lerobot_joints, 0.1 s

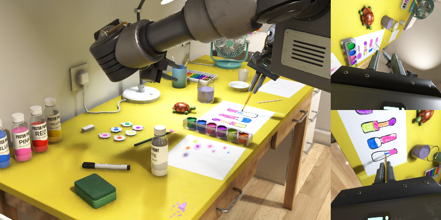R joints 81 38 -110 110 -52 -29 -140, 518 -213 101, 32 14 -94, 86 38 35, 6. L joints 59 24 -61 62 -57 22 -45, 626 54 178, 5 -88 -47, 27 -44 86, 33. Torso joints 771. Camera -398 806 591, 75 -53 -40, -57 -82 1
{"right_j1.pos": 81.4, "right_j2.pos": 37.8, "right_j3.pos": -109.9, "right_j4.pos": 109.8, "right_j5.pos": -52.3, "right_j6.pos": -28.8, "right_j7.pos": -139.7, "right_grip.pos": 5, "left_j1.pos": 59.3, "left_j2.pos": 23.7, "left_j3.pos": -60.7, "left_j4.pos": 62.4, "left_j5.pos": -57.0, "left_j6.pos": 22.0, "left_j7.pos": -44.7, "left_grip.pos": 30, "t1.pos": 771.4}

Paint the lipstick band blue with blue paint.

{"right_j1.pos": 81.3, "right_j2.pos": 35.9, "right_j3.pos": -109.4, "right_j4.pos": 106.7, "right_j5.pos": -52.2, "right_j6.pos": -27.5, "right_j7.pos": -140.4, "right_grip.pos": 0, "left_j1.pos": 59.4, "left_j2.pos": 23.6, "left_j3.pos": -60.7, "left_j4.pos": 62.2, "left_j5.pos": -57.1, "left_j6.pos": 22.1, "left_j7.pos": -44.8, "left_grip.pos": 30, "t1.pos": 771.4}
